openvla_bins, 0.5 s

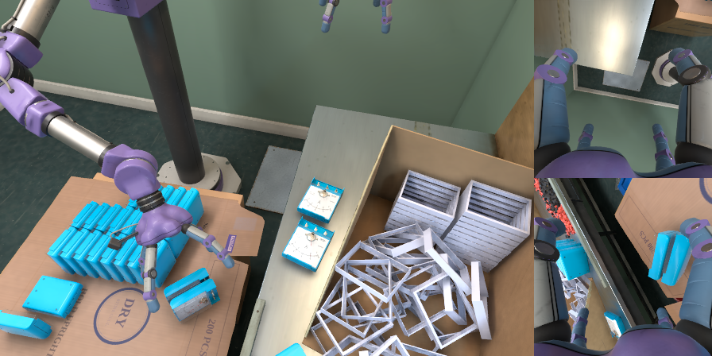R -190 231 826, 39 91 16, 33 -30 90, 195, tips 0 -124 170, 123 0 170, 0 124 170, -124 0 170. L 238 -457 960, 1 64 77, -75 51 -42, 195, tips 0 110 179, 110 0 179, 0 -110 179, -110 0 179. Camera 1615, -1 -64 -77

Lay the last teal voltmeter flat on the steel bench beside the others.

125 132 132 129 127 128 255 128 128 128 128 128 128 128 128 128 128 128 128 128 128 128 128 128 128 255 128 128 128 128 128 128 128 128 128 128 128 128
